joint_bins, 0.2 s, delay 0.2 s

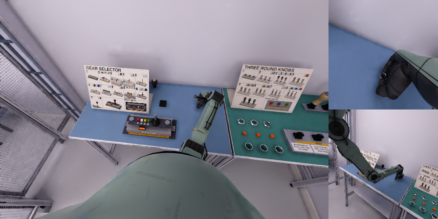R joints 22 30 69 19 -65 -11, 748 -177 854, 4 21 -98, 98 -18 0, 13, tips 22 32 129, 24 75 131, 8 53 90, -14 49 79. Torso joints 677. Base. Camera 103 8 1646, 58 6 -82, 11 -99 0

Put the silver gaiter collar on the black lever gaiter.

125 124 159 126 103 136 17 128 128 128 128 128 129 128 128 126 128 128 127 128 128 128 128
